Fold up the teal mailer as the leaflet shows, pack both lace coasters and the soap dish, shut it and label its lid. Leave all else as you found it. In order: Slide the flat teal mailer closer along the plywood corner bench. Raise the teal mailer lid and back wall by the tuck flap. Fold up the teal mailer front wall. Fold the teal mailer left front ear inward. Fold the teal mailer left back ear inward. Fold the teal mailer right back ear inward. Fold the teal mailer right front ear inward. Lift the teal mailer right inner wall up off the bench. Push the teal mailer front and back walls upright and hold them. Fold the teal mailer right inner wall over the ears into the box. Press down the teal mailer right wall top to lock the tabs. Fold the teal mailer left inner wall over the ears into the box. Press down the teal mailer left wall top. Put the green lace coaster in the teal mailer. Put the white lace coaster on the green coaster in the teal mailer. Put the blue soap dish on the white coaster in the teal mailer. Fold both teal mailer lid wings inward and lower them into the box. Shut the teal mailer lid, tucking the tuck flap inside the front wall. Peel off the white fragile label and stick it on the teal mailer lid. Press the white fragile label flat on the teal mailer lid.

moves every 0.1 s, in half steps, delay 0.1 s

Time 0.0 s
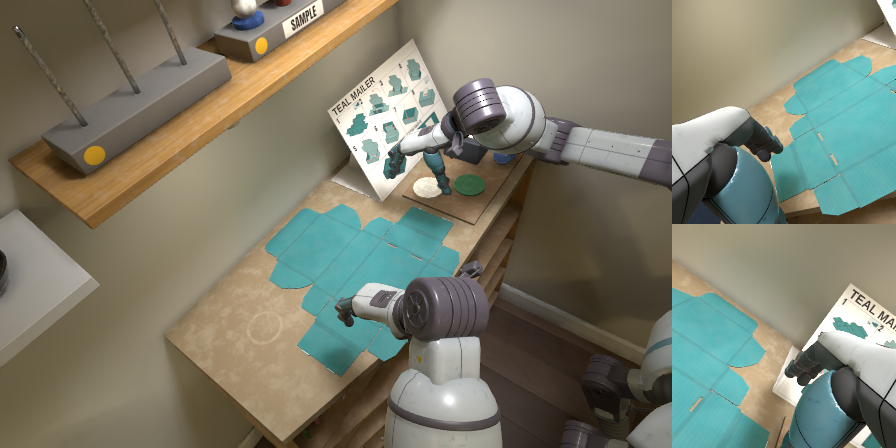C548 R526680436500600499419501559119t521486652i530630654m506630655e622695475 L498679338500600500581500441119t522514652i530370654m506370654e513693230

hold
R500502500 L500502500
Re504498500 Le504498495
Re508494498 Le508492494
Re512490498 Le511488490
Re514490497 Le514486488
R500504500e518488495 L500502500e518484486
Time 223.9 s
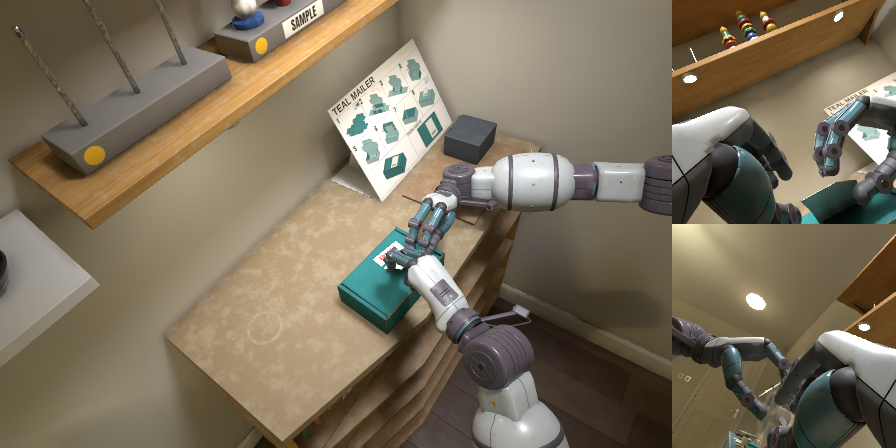C548 R521688390452537421471408474027t521535653i530581655m506582654e657678409 L512682373454560566542579457030t521467654i529417655m506417655e569739235

L498526535505494502500e492498511
L486526530e458492502
Rt500500501 L484524522e452490494
L490512512e468492494
hold
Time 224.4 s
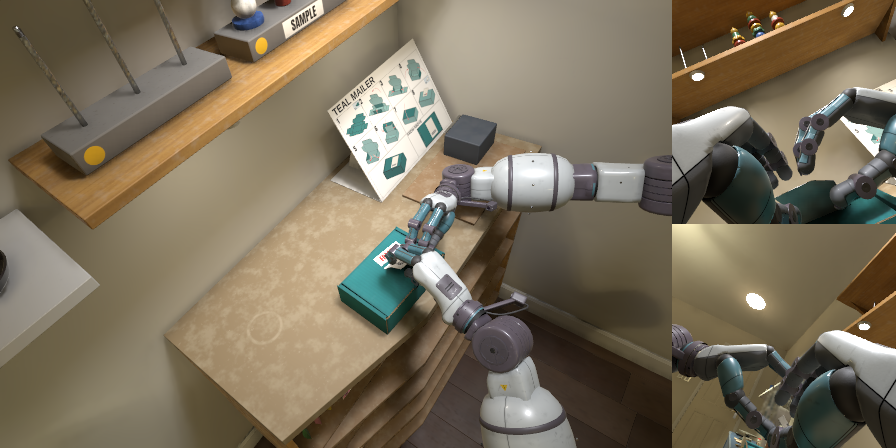C548 R521688390452538421471408474027t521534654i530581655m506582654e657678409 L510688380451557566543582462030t521468654i529417655m506417655e562738236

hold
Rt501501499
hold
hold
hold
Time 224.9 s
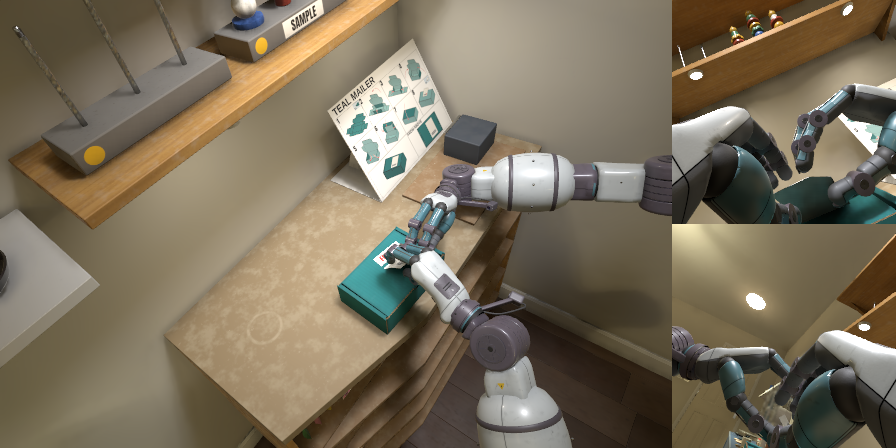C548 R521688390452537421471408474026t522535653i530581655m506582654e657678409 L511688380451557566543582462030t521468654i529417655m506417655e562738236

Rt500499500 L501502502
hold
hold
hold
L498500501t500494500i500504500m500504500e487498498
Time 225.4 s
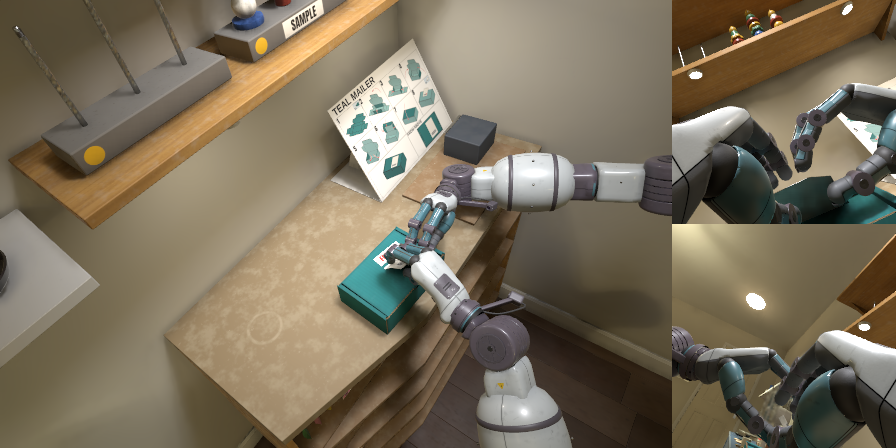C548 R521688390452537421471408474027t522535653i530581655m506582654e657678409 L511688380451557566543582462030t521468654i529417655m506417655e562738236

L497502504t500492500i500506500m500505500e478496496
Lm500505500e485496497
Rt499500500 Lt500494500i500506500m500505500
Lt500494500i500506500m500505500
Lt500495500i500506500m500505500
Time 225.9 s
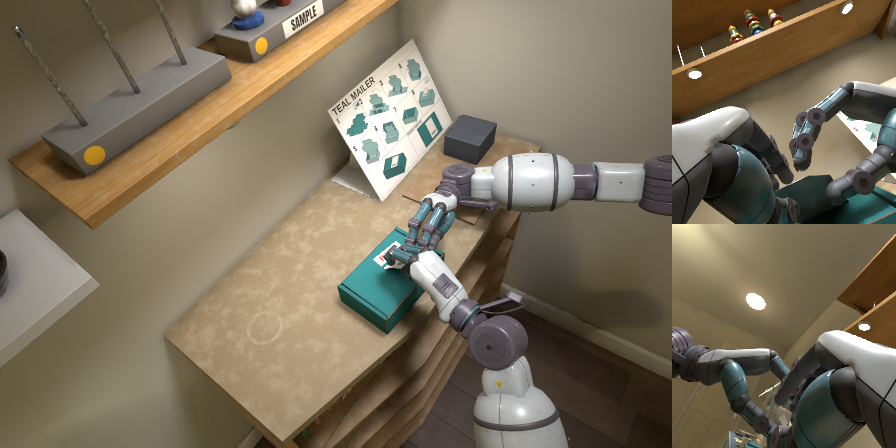C548 R521688390451537421471408474027t521535653i530581655m506582654e657678409 L510688381451557566543582462015t521459654i529424655m506423655e559737235

Lt500494500i500506500m500505500
Lt500494500i500506500m500505500
Lt500494500i500506500m500505500
Li500506500m500505500
Rt501499500 Lm500506499
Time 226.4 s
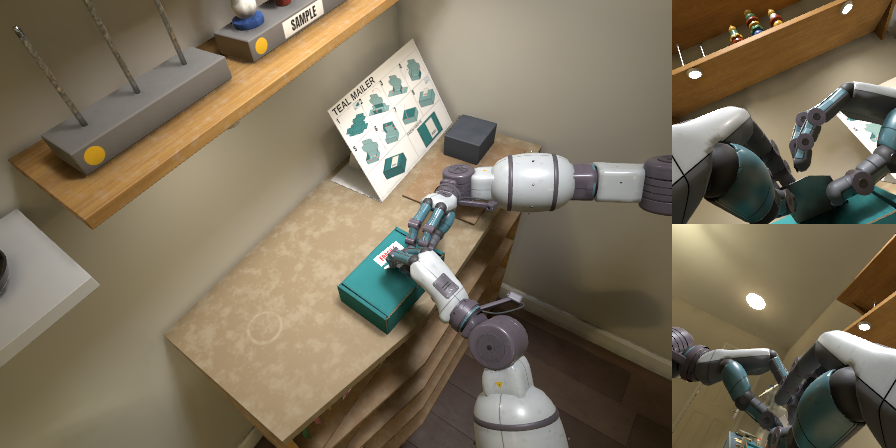C548 R521688390452537421471408474026t521535653i530581655m506582654e657678409 L510688381451557566543582462000t522451654i529432655m506431655e559737235

Lt500494498i500503498m500501499
L500502500t501490496i500505497
Lt501487495i500506497m500501498
hold
R506500503500502500500 Lt501490497
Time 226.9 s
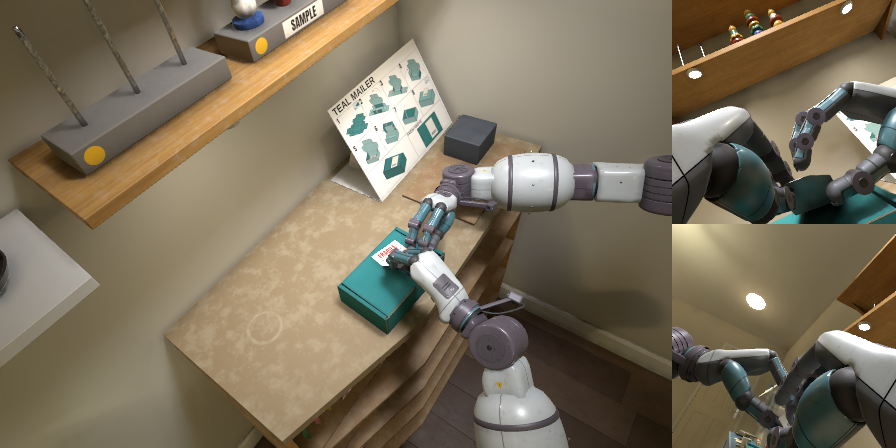C548 R521688390452537421471408474027t522534653i530581655m506582654e657678409 L510688381451557566543582462000t522450653i530433655m506431654e559737235

R513500507500504500500 Lm500503499
R518500509500506500500
R522498511500506500500
R528496515500512500500
R534494523504516498500
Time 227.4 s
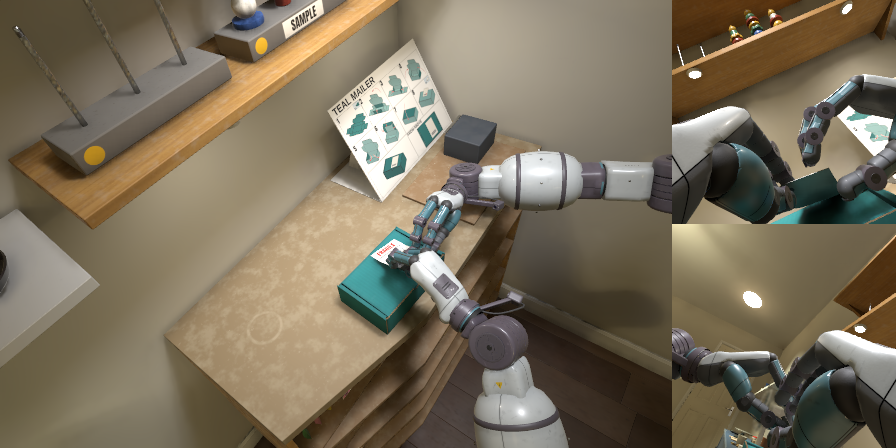C548 R525687392448538423470408476027t521534653i530581655m506582654e665678410 L510688381451557566543582462000t522449653i530434655m506431654e559737235

R526496529513512491500
R512500532524508485500
R500504530529504482500
R494508528530500480500
R490510523532500479500
